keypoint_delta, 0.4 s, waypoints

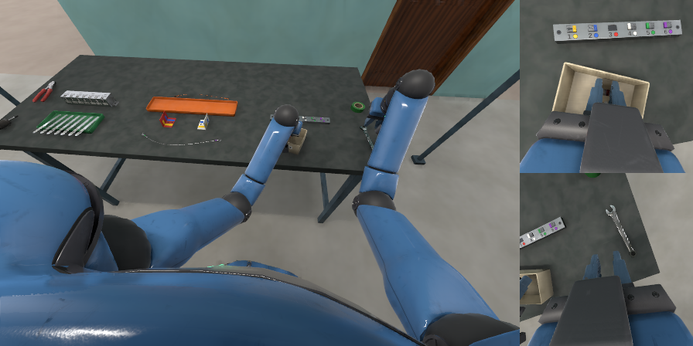R 410 474 523, 13 90 42, 95 0 -30, 26. L 126 574 579, 20 81 54, 94 0 -35, 17. Camera 616, 0 84 54, 100 0 0

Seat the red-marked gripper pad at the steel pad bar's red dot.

R500500500 L522456539480501511490501499
